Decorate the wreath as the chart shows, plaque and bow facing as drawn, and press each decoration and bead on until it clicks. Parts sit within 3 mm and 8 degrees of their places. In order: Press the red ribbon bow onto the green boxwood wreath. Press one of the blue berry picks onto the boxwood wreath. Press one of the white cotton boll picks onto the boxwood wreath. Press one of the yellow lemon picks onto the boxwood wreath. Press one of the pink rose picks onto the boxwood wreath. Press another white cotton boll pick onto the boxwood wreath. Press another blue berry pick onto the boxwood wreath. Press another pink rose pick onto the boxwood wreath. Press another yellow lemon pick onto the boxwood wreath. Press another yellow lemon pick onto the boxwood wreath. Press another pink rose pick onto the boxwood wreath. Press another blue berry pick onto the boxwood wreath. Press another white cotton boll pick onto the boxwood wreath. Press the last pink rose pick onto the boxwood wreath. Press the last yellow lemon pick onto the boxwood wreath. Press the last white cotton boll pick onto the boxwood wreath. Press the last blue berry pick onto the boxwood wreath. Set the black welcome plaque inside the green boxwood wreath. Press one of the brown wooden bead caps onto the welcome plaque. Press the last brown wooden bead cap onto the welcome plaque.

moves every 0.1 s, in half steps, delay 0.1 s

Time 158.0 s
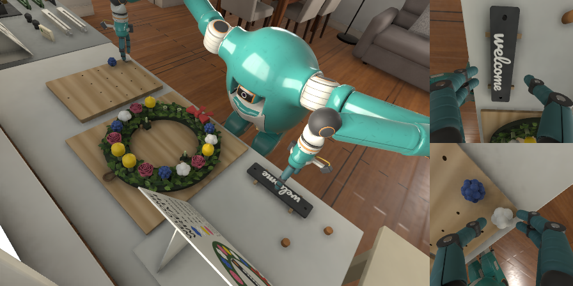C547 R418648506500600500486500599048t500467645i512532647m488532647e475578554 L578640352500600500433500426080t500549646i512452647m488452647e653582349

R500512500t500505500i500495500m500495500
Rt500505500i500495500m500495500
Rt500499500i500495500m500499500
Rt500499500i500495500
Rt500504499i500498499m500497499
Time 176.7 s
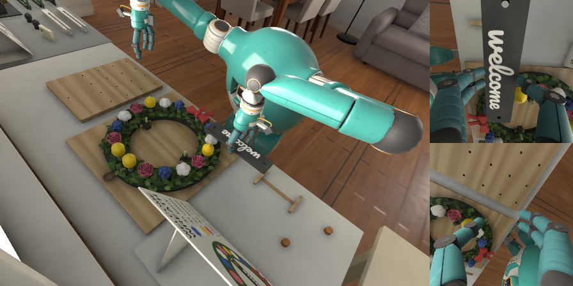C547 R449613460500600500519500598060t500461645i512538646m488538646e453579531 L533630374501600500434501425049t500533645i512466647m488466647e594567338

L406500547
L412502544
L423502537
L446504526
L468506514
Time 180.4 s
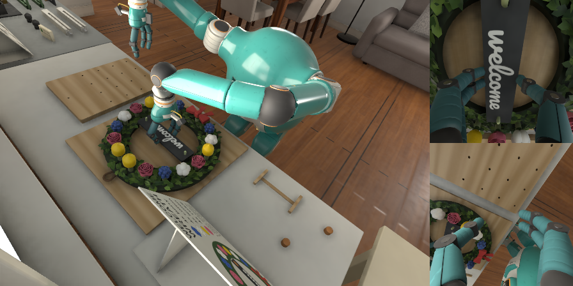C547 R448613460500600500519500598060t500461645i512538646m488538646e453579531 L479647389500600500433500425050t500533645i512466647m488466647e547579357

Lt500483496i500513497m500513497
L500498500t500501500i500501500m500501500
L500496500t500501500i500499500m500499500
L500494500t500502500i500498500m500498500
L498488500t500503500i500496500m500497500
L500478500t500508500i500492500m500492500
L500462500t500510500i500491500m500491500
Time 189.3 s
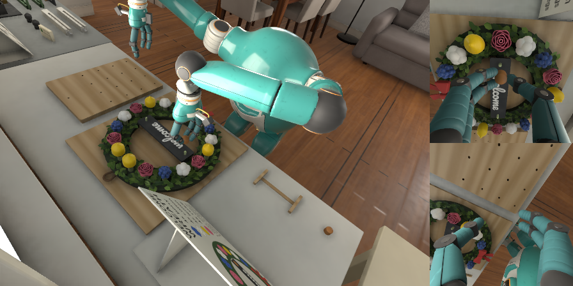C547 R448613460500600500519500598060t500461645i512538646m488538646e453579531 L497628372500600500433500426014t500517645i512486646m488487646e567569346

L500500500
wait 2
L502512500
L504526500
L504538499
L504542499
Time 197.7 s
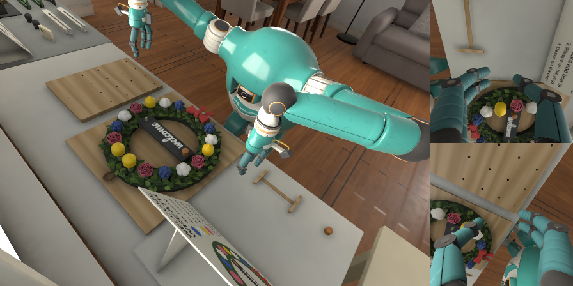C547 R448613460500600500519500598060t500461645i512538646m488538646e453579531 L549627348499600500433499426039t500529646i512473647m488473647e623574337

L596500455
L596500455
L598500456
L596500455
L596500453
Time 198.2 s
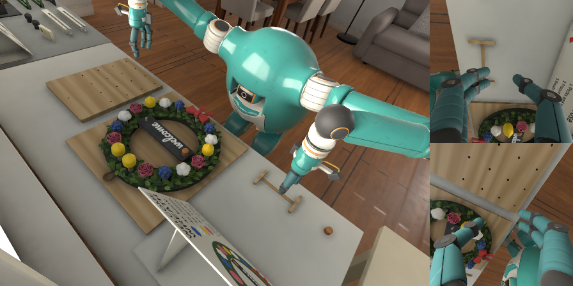C547 R448613460500600500519500598060t500461645i512538646m488538646e453579531 L576627335499600500433499426039t500529646i512473647m488473647e650580347

L596498453e567528547
L596500453
L596506455
L594520457500500498500
L586536460e537520541
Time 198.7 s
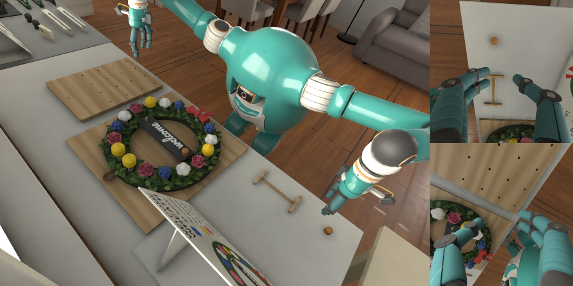C547 R448613460500600500519500598060t500461645i512538646m488538646e453579531 L600628324499600500433499426039t500529646i512473647m488473647e663586358

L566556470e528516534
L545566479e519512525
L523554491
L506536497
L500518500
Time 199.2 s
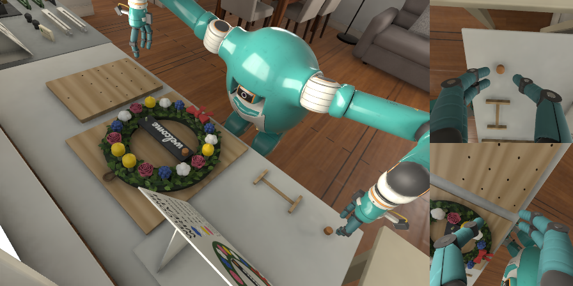C547 R448613460500600500519500598060t500461645i512538646m488538646e453579531 L614643317500600500433500426039t500529646i512473647m488473647e670589366

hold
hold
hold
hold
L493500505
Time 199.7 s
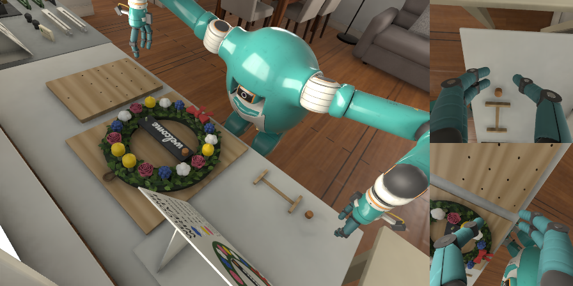C547 R448613460500600500519500598060t500461645i512538646m488538646e453579531 L614643317500600500433500426039t500529646i512473647m488473647e670589366

L486500512
L477500523
L470500531
L473500525
L482500516
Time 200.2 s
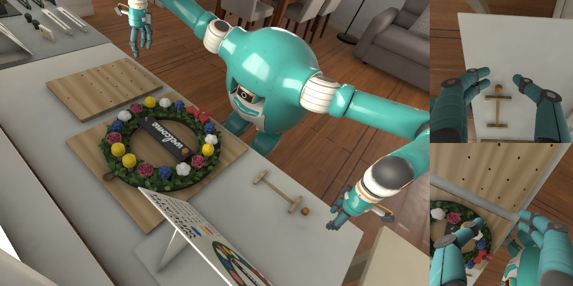C547 R448613460500600500519500598060t500461645i512538646m488538646e453579531 L608643323500600499433500426039t500529646i512473647m488473647e670588365

L491500509
hold
hold
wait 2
L495500505500502500500
L489500511500506500500e499506496
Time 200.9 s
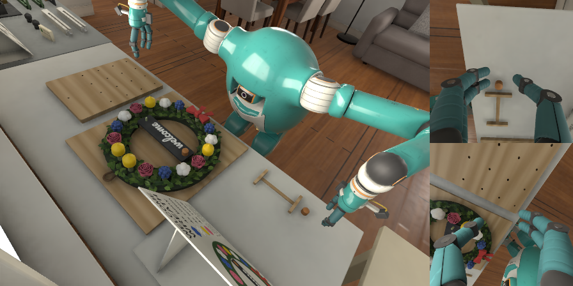C547 R448613460500600500519500598060t500461645i512538646m488538646e453579531 L606643325500600500433500426039t500529646i512473647m488473647e669588365

L479500520500510500500e495506491
L472500529502516500500
L470500531502518500500
L470500531500518500500
L477498523500512500500
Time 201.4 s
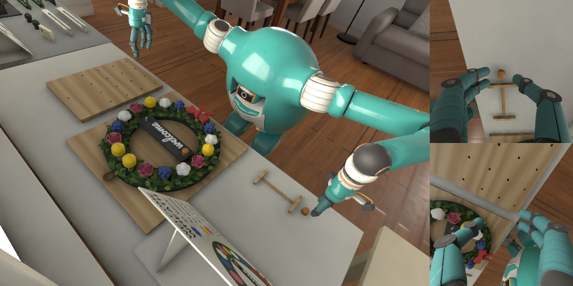C547 R448613460500600500519500598060t500461645i512538646m488538646e453579531 L599643332500600500423500436039t500529646i512473647m488473647e667588362

L486500514500506500500
L493500507
L498500502
hold
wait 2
L500514500t500495500i500505500m500505500
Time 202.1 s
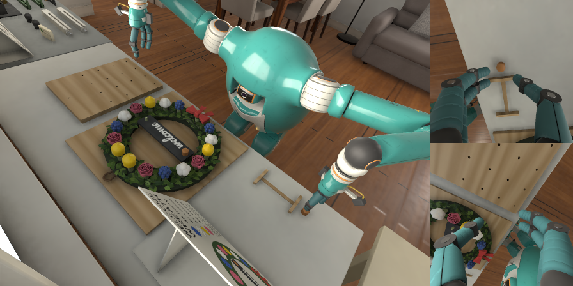C547 R448613460500600500519500598060t500461645i512538646m488538646e453579531 L597643334500600500421500438039t500529646i512473647m488473647e666588361

L500528500
L498540500500502502500t500495500i500505500m500505500
L498544500t500495500i500505500m500505500e500504500
L500540500500500500500t500495500i500505500m500505500e500504498
L500530500t500495500i500505500m500505500e500502498
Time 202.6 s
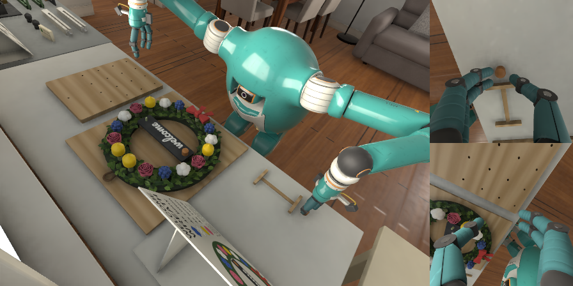C547 R448613460500600500519500598060t500461645i512538646m488538646e453579531 L597653334500600500421500439024t500521646i512480647m488480647e666588361

L500518500t500495500i500505500m500505500
L500510500t500495500i500505500m500505500
Lt500495500i500505500m500505500
Lt500499500i500501500m500505500
Lt500497499i500502499m500502499
Lt500494497i500504498m500503498
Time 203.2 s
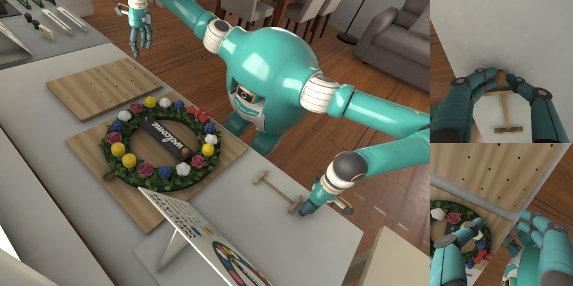C547 R448613460500600500519500598060t500461645i512538646m488538646e453579531 L597656334500600500421500439014t500516646i512484647m488486647e666588361

hold
Lt500496498i500503499m500502499
hold
hold
L500488500
L500470500
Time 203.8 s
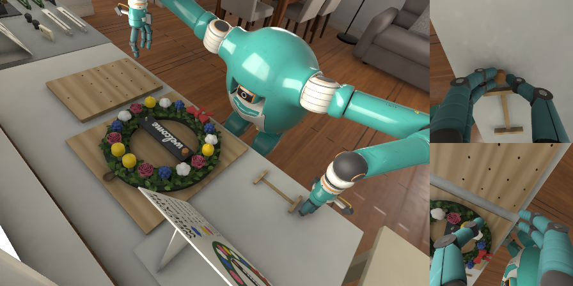C547 R448613460500600500519500598060t500461645i512538646m488538646e453579531 L597656334500600500421500439013t500515645i512485647m488485646e666588361

L498442500m500503499
L492418503t500496499
L474408513i500504499e482498480
L455410521500498500500t500495499
L436426532500496500500t500495498m500504499
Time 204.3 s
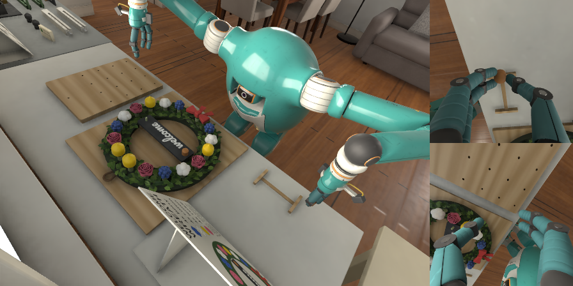C547 R448613460500600500519500598060t500461645i512538646m488538646e453579531 L593636336499600500421499439013t500515645i512485647m488485646e663587357

L418446542502496498500
L408470547502496498500
L403486549500496500500
L403496550
L401500552500496502500e400462459
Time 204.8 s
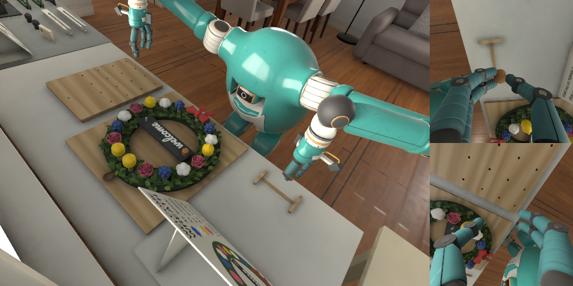C547 R448613460500600500519500598060t500461645i512538646m488538646e453579531 L569625348500600500423500436013t500515645i512485647m488486646e640577342

L401500552e393460469
L401500550502496500500e390464476
L401502550502496500500e385470486
L401500552500496502500
L403498552500496502500
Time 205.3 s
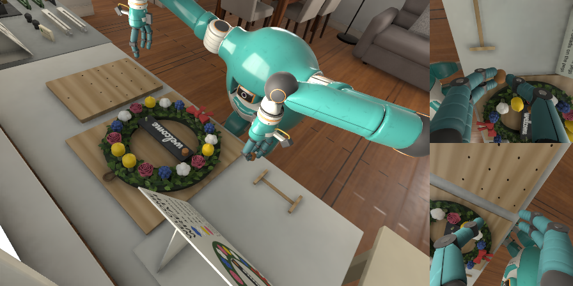C547 R448613460500600500519500598060t500461645i512538646m488538646e453579531 L542626363501600500426501433013t500515645i512485647m488486646e609568337

L403500550500496502500
L403502550500496502500e391486519
L401500550e392486529
L401498550500496502500e395492535
L401500550e400496542
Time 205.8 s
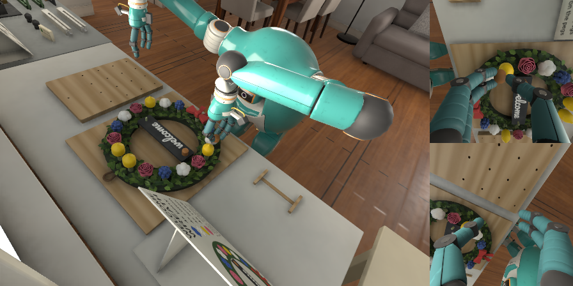C547 R448613460500600500519500598060t500461645i512538646m488538646e453579531 L514625377500600500428500430013t500515645i512485647m488486646e577564343

L401500550500496502500e403498549
L401500552500496502500e407502555
L403500552500496502500e410508561
L401500552500496502500e413514568
L401500550e416516576
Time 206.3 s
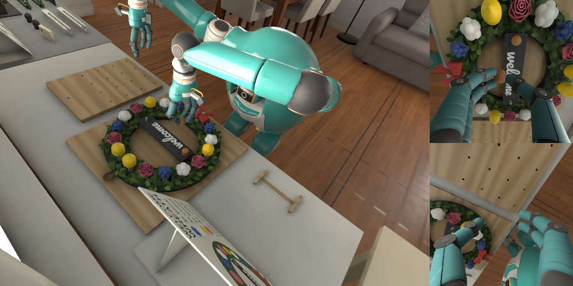C547 R448613460500600500519500598060t500461645i512538646m488538646e453579531 L487625392500600500431500427013t500515645i512485647m488486646e551566359

L403500550500498502500e421518585
L410502547500496502500
L418506540
L442510529i500505498
L468512516
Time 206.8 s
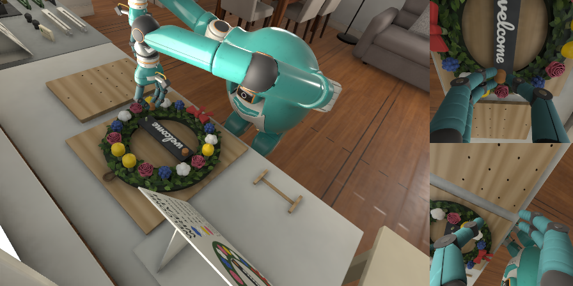C547 R448613460500600500519500598060t500461645i512538646m488538646e453579531 L463626405500600500433501426013t500515645i512485647m488486646e533573382

L485508506
hold
hold
L500498498
hold
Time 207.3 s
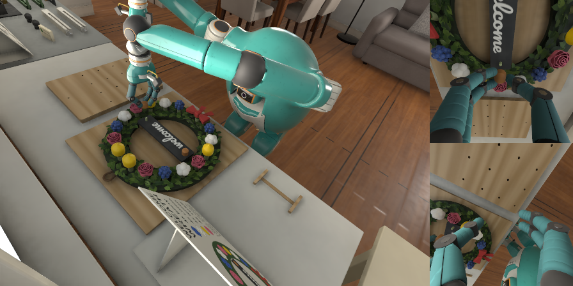C547 R448613460500600500519500598060t500461645i512538646m488538646e453579531 L460628406500600500433500426013t500515645i512485646m488486646e532574384

hold
hold
L502514500
L502528498
L502538496
L502542498
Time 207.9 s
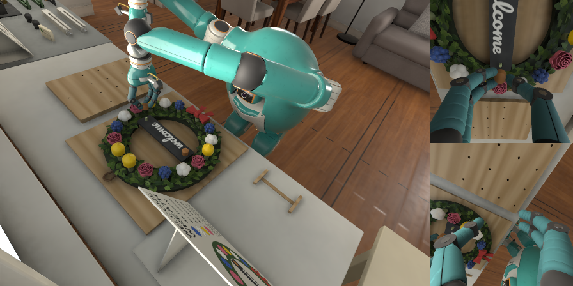C547 R448613460500600500519500598060t500461645i512538646m488538646e453579531 L460631406499600500433500426013t500515645i512485646m488486646e532576382

L502536500
L502526500
L502520500
L500516500
L500512500
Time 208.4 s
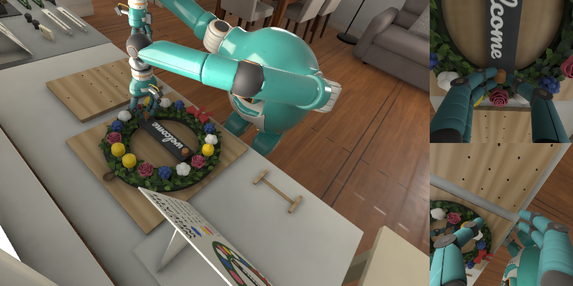C547 R448613460500600500519500598060t500461645i512538646m488538646e453579531 L461640405500600500433500426013t500515645i512485646m488486646e531579380

L500508500
L500504500
hold
hold
hold
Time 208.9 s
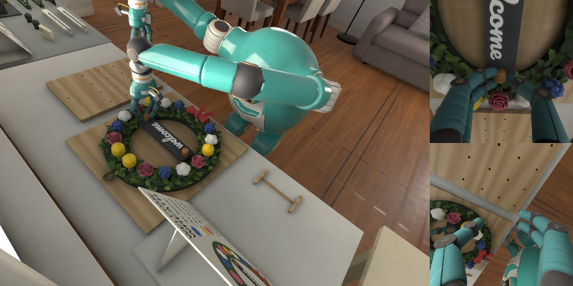C547 R448613460500600500519500598060t500461645i512538646m488538646e453579531 L461641405499600500433500426013t500515645i512485646m488486646e531580380

L500502500t500488496i500510497m500509497
L500506500t500479490i500517493m500517493
L500508500t500472484i500523489m500522489
L500510500i500523489
L500512500t500475487m500519491
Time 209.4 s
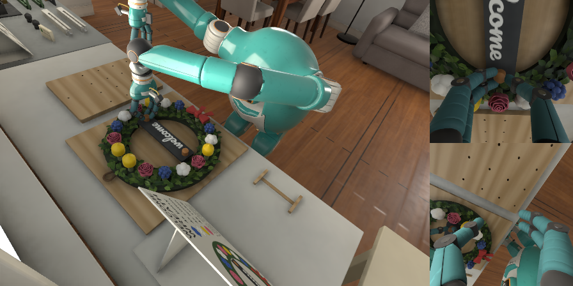C547 R448613460500600500519500598060t500461645i512538646m488538646e453579531 L460643405499600500433500426009t500513644i512486646m488489645e531580380

L500514500500500498500t500480491i500519492m500514494
L500518500t500477489i500521491m500516493
L500520500t500474486i500523489m500519491
Lt500473485i500524489
Lt500472484i500523490m500520491
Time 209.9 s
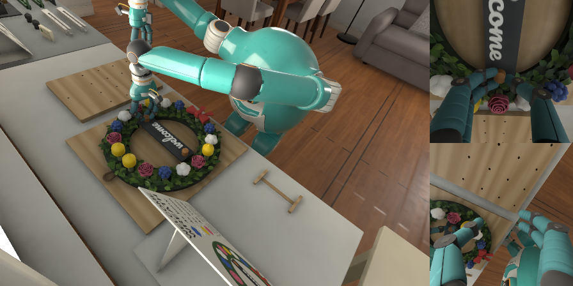C547 R448613460500600500519500598060t500461645i512538646m488538646e453579531 L460643405500600500433500426009t500513645i512486646m488489645e531581380

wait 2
L502508500t500485493i500512496m500510496
L502498500t500501500i500501500m500501500
L500496500t500501500i500499500m500499500
L500494500t500502500i500497500m500497500
L500484498t500502500i500496500m500496500
L500470498t500508500i500492500m500491500
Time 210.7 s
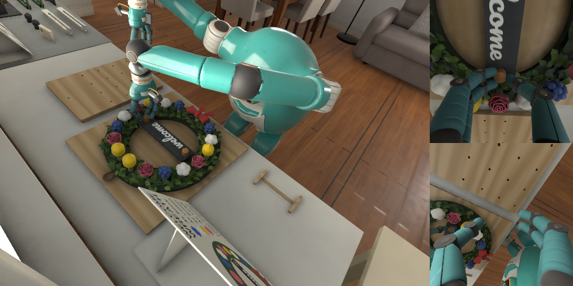C547 R448613460500600500519500598060t500461645i512538646m488538646e453579531 L461642406500600500433500426014t500516645i512484646m488486645e531580381

L500448500t500511500i500490500m500488501
L504428499m500490501
L526420489t500506500m500493501
L549424478
L572442469i500499500
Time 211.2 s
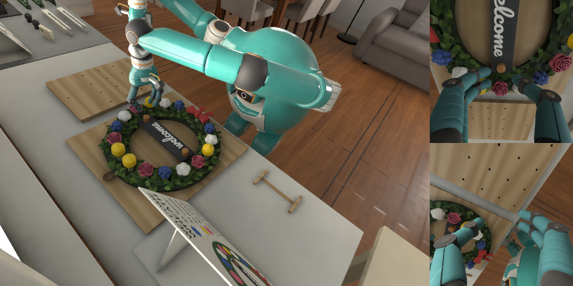C547 R448613460500600500519500598060t500461645i512538646m488538646e453579531 L464625404500600500433500426037t500528645i512473646m488474646e536570377

L587460464
L593476463e576464425
L595486461e579470431
L596492459
L595494461
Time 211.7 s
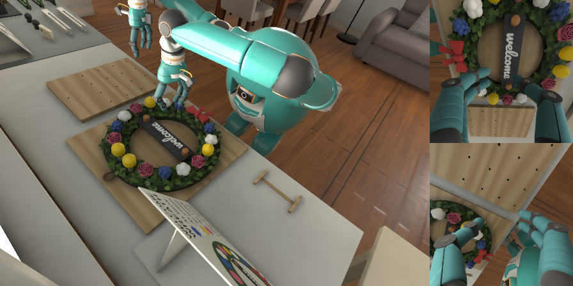C547 R448613460500600500519500598060t500461645i512538646m488538646e453579531 L489616394499600500433500426039t500529645i512473646m488473647e558561357

L595494461
L595494461
L596492459
L596492459e595498463
L595494461e598500470
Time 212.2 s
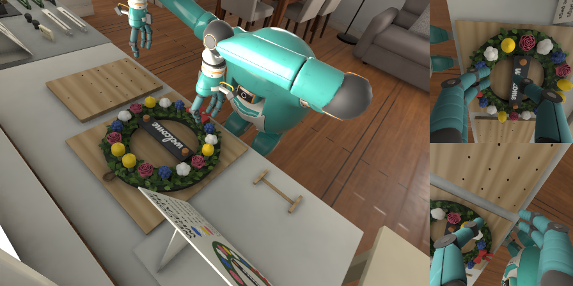C547 R448613460500600500519500598060t500461645i512538646m488538646e453579531 L515614383499600500433500426039t500529645i512473646m488473647e583559344

L595494461e600506474
L595494461
L595492461
L595492461
L593492461
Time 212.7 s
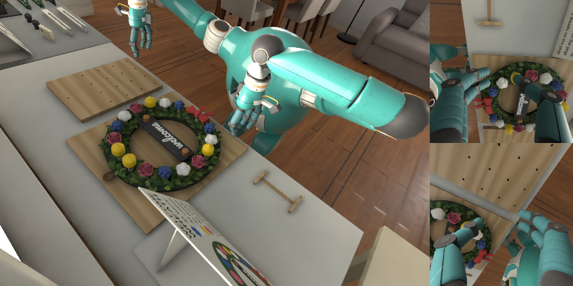C547 R448613460500600500519500598060t500461645i512538646m488538646e453579531 L542613372499600500433500426039t500529645i512473646m488473647e612564339

L587494464
L576496471
L553496478
L532498486
L515498494
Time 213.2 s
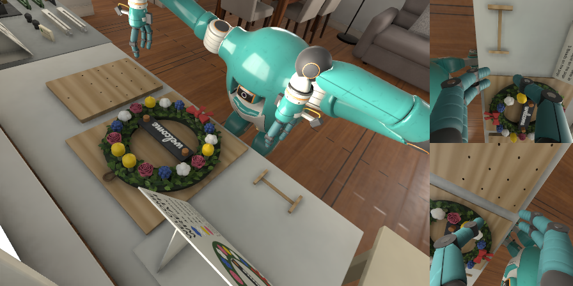C547 R448613460500600500519500598060t500461645i512538646m488538646e453579531 L562611364500600500433500426039t500529645i512473646m488473647e632570341

hold
hold
hold
hold
hold
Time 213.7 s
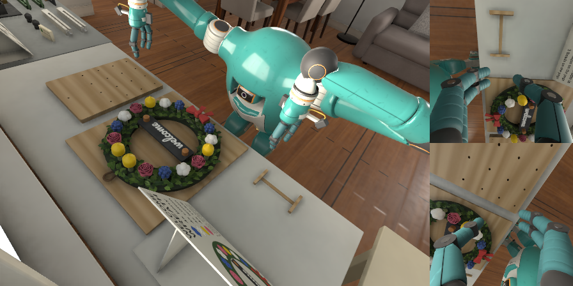C547 R448613460500600500519500598060t500461645i512538646m488538646e453579531 L563611364500600500433500426039t500529645i512473646m488473647e632570341

hold
hold
hold
hold
hold
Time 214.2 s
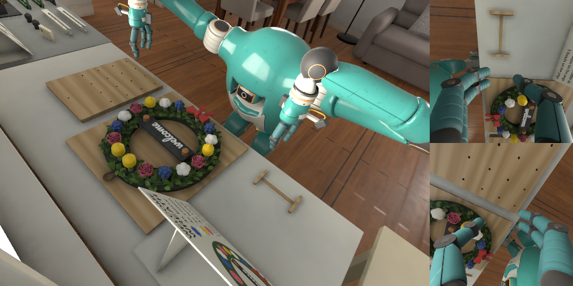C547 R448613460500600500519500598060t500461645i512538646m488538646e453579531 L563611364500600500433500426039t500529645i512473646m488473647e632570341

done
